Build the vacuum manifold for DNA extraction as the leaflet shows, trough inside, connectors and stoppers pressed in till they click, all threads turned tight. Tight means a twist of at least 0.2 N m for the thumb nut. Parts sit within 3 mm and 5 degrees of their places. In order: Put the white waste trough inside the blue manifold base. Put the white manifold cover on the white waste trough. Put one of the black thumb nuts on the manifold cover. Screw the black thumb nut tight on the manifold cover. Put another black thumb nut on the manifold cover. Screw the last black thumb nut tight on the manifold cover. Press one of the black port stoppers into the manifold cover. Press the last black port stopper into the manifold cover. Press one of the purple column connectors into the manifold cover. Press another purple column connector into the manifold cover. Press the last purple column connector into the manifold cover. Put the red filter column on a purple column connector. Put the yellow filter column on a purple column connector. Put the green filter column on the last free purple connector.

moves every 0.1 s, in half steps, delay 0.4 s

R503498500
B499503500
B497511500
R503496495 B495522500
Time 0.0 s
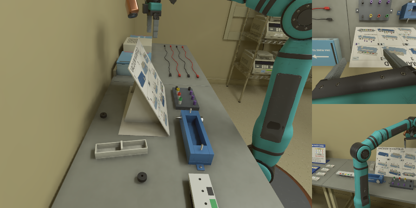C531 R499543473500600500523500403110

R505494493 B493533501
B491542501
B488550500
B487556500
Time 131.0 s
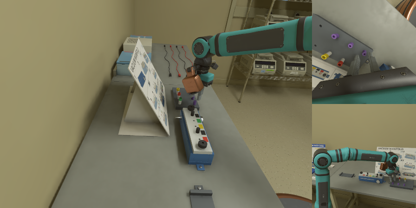C531 R553604438500600500572500430027

R503520500
R502510497
hold
hold
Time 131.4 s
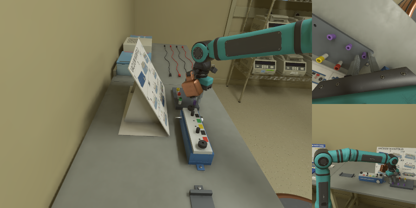C531 R553609438500600500572500430027

R503498500500500500474
hold
hold
hold
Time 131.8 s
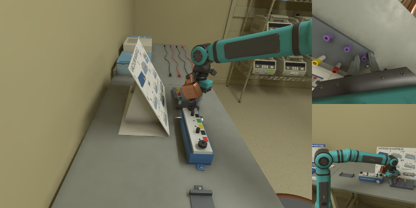C531 R553611438500600500572500430027

R501494498
R501484498
R501466498
R501440496
R501416488
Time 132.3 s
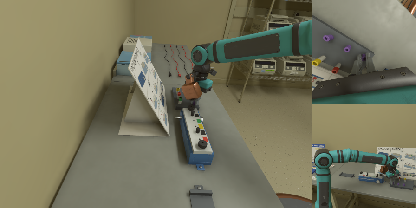C531 R553611438500600500572500430013

R498410469
R493420444
R488442413
R484462388
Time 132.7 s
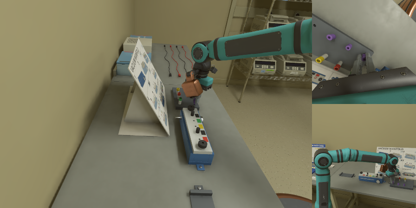C531 R553607438500600500572500430013

R480478368
R481486361
R480488358
R480490358
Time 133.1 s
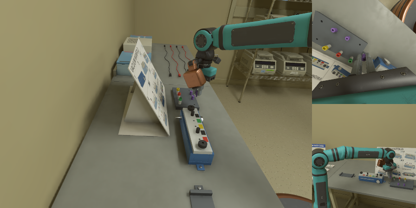C531 R552594430500600500572500430013

R480490358
R480490358
R478490357
R479492360
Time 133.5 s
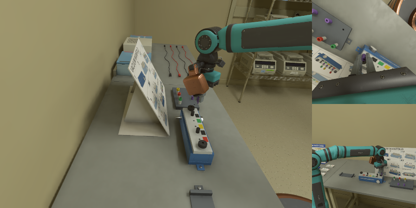C531 R548592409500600501572500430013

R481500374
R486512392
R490526424
R495536452
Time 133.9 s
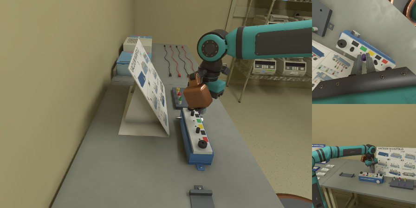C531 R545590386500600501572501430013

R497534476
R500524490
hold
R502504497
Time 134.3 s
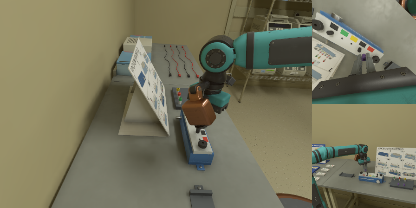C531 R542592367500600501572500430013

hold
hold
hold
R502498501
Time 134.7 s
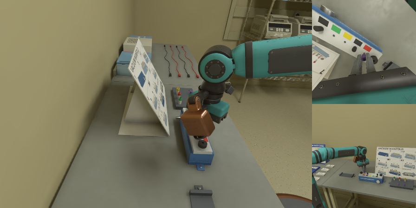C531 R542597364500600500572500430013

R503500502
R503508502
R503514500
R503512500
hold
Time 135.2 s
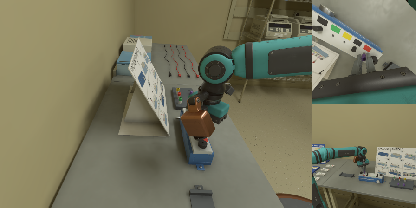C531 R542597364500600500572500430013

hold
hold
R503512500
R503520500
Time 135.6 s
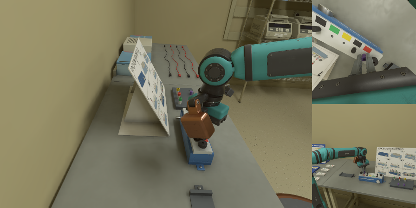C531 R542599364500600500572500430013

R503522500
R502520501
R502506501
R502498501
hold
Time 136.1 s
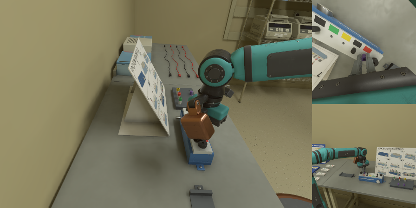C531 R542600364500600500572500430013

hold
hold
R503498500500500500500
hold
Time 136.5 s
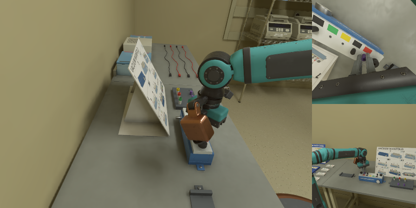C531 R542600364500600500572500430013

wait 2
R503498500500500500510
R503498500500500500507
hold
R501486498502500501500
R501472498
R502444501
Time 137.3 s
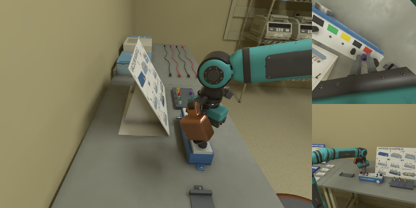C531 R542600365500600499572499430021

R503422507
R504416525
R509428546
R513458578
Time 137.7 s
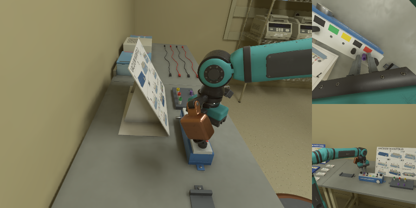C531 R542599365500600500572500430020

R517486605500500500507
R520508624
R521518633
R522522635
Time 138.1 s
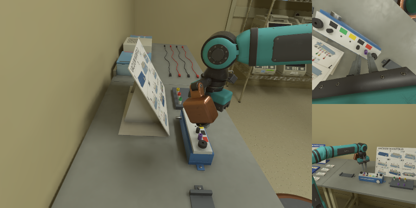C531 R542586369500600500572500430020

R522524638
R522524638
R522524638
R522524638
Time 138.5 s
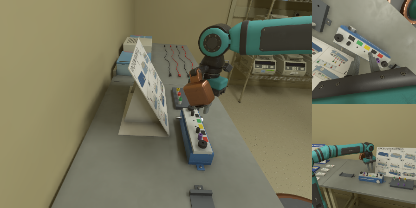C531 R544586386499600499572500430027

R522524638
R522524638
R522524638
R521528630
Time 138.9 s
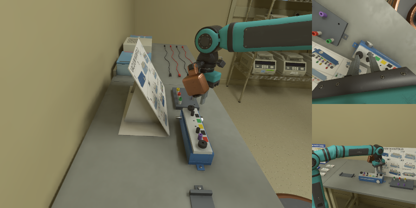C531 R547591409499600499572500430027

R519530619
R515534594
R511536564
R507532535
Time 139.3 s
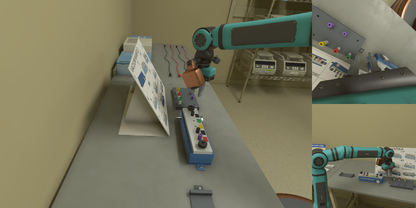C531 R551595434499600499572500430027

R504524515
hold
R502506501
hold
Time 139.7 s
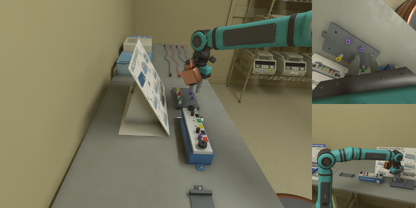C531 R553600449500600499572500430027

hold
hold
R503506500
R504516498
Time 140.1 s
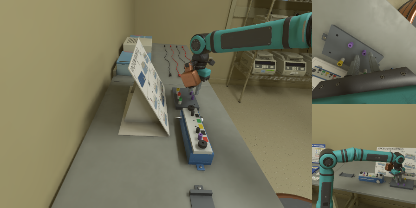C531 R553604451500600500572500430027

R504528498
R504534498
R501530498
R501522498
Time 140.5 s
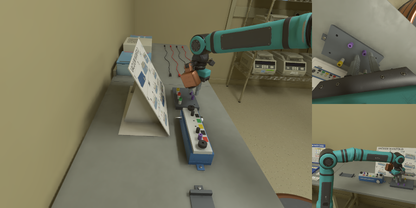C531 R553605451500600500572500430027

hold
hold
hold
R503498500501500498474
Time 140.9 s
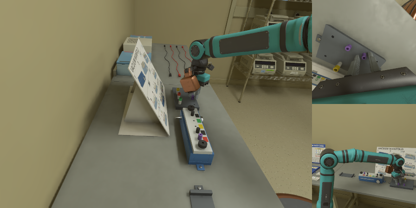C531 R553610450500600500572500430027

hold
hold
hold
R501494498
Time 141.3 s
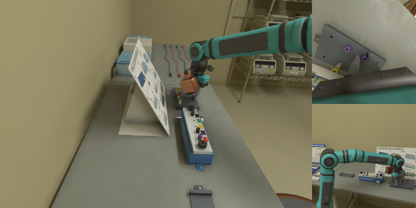C531 R553611450500600500572500430027

R501484498
R502468497
R502440497
R501418491
R498412472
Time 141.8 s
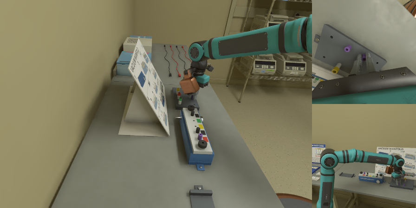C531 R553611451501600500572500430013

R494420449
R489440419
R483460395
R482478377
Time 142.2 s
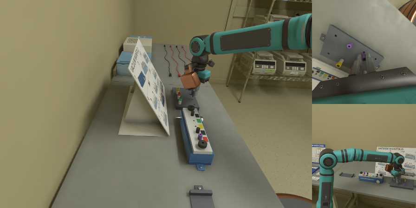C531 R553604450500600501572500430013

R480484368499500502500
R480488366
R480488366
R478490365
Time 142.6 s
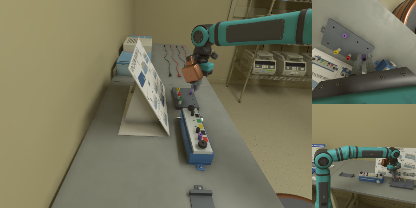C531 R551593439501600501572500430013

R478490365
R478490365
R480492368
R484502381
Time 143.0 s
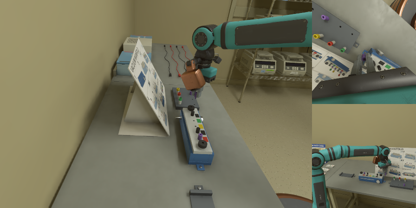C531 R547591415500600501572500430013

R487514400
R491526430
R494534457
R497532480
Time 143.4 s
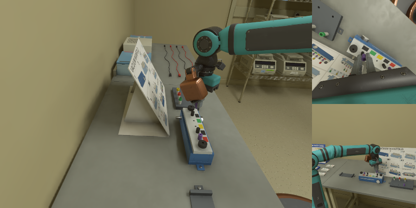C531 R544590396500600501572501430013

R499524492
R501512496
hold
hold
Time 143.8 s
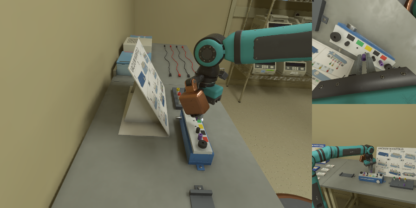C531 R542593383500600501572500430013

R503498500
hold
hold
hold
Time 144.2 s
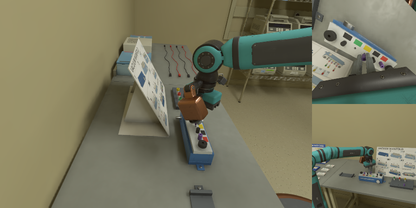C531 R542597382500600500572500430013

R502500497
R502508497
R502514497
R503512500
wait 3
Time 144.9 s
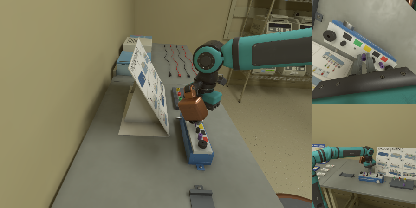C531 R542598381500600500572500430013

hold
R503510500
R503520500
R503522500
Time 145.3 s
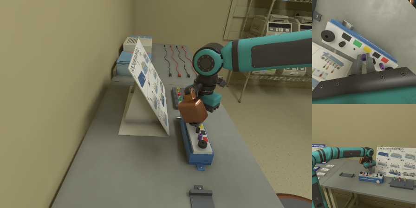C531 R542599381500600500572500430013

R503520500
R503506500
R503500500
R503498500
hold
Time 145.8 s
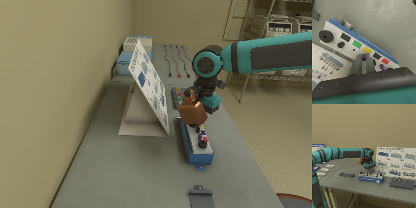C531 R542600381500600500572500430013

hold
R503498500500500500510
R503498500500500500507
R503494500
R501482498
R502464501
R503442507
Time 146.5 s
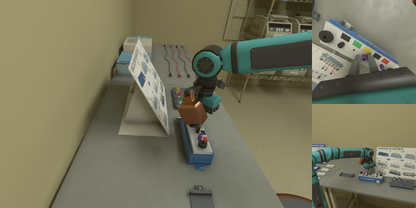C531 R542600382500600500572500430020

R505426521
R510432549
R513450578500500500507
R519478609
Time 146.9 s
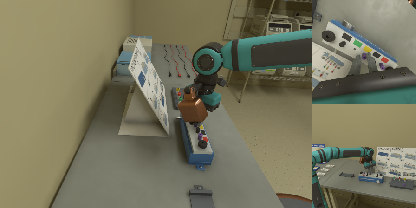C531 R542596382500600500572500430020

R522498628
R524510639
R525514645
R525516645
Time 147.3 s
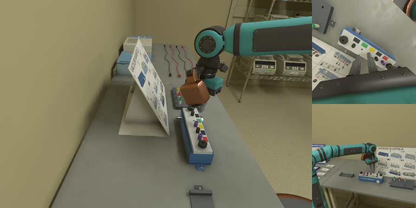C531 R543587393500600500572500430027

R524516647
R524518647
R525516648
R525516648
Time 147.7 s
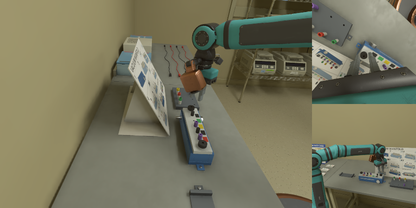C531 R546589413500600499572500430027

R525518645
R522526631
R520534614
R514544581
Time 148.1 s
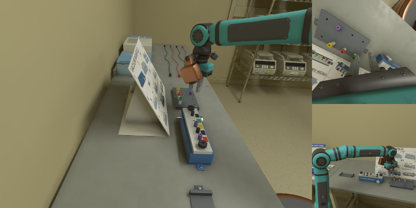C531 R549592437500600499572499430027

R510546551
R507540525
R503528510
hold
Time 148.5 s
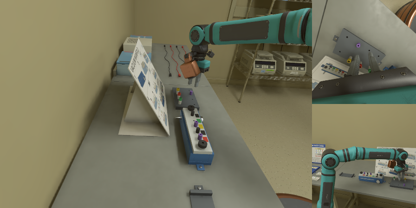C531 R552597458500600499572500430027

hold
hold
hold
R503506500502500501500
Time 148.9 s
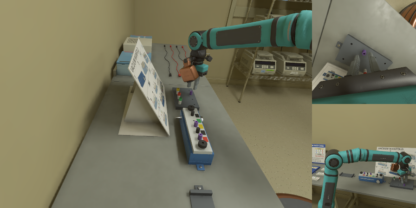C531 R553603463500600500572500430027

R504516498
R504528498
R504534498
R503530500
R503522500
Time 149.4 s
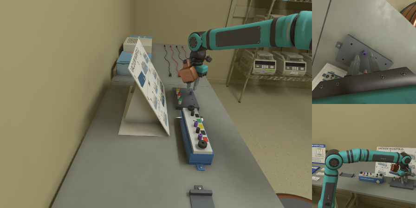C531 R553605463500600500572500430027

hold
hold
hold
R501498498500500500474
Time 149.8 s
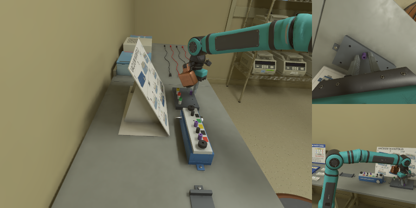C531 R553610463500600501572501430027

hold
hold
hold
R501494498
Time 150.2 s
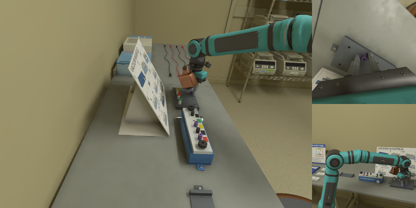C531 R553611463500600501572501430027

R501484498
R502468497
R501444491
R500424483
R496420460
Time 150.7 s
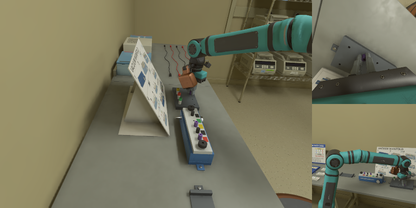C531 R553611463500600500572500430013

R493430434
R487450405
R483466382
R482478370
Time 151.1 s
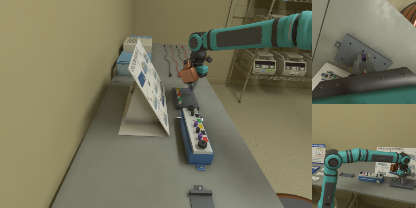C531 R553601461500600501572501430013

R481482364
R481484364
R481484364
R481484364
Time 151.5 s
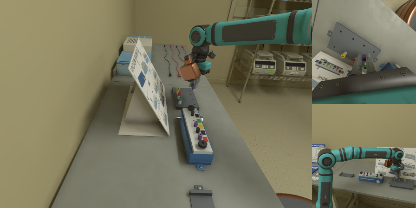C531 R550595446500600501572501430013

R479484363
R479484363
R480488366
R484498381
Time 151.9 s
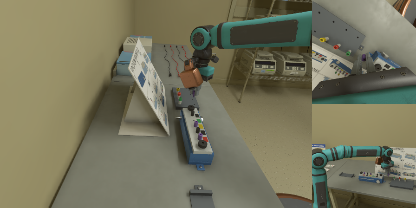C531 R547592424500600501572501430013

R486510399
R491524430
R494532457
R498530479
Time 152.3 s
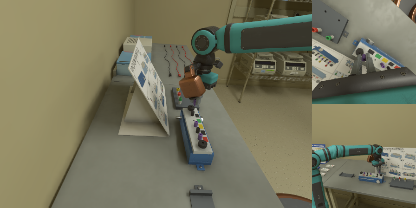C531 R544590402500600501572501430013

R500522490
hold
hold
R503500500
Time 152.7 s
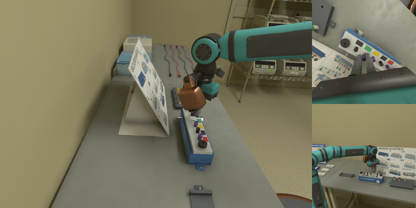C531 R542595391500600501572500430013

hold
hold
hold
hold
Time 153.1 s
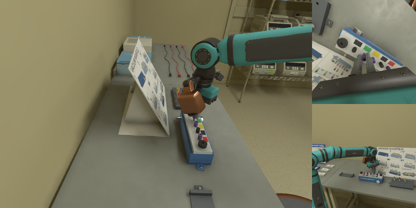C531 R542597390500600500572500430013

R502500497
R502506497
R504512498
R503512500
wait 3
